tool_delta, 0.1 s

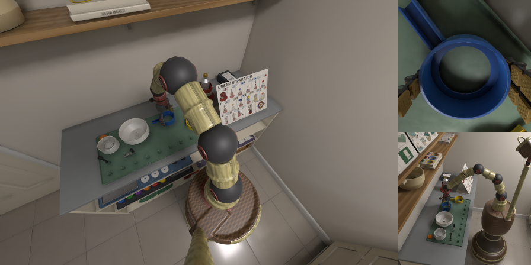R -234 792 613, 1 100 -1, 30 1 95, 110. Base. Camera 817, 0 85 53, 100 0 0

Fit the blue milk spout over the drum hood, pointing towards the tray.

R498505476500500500490
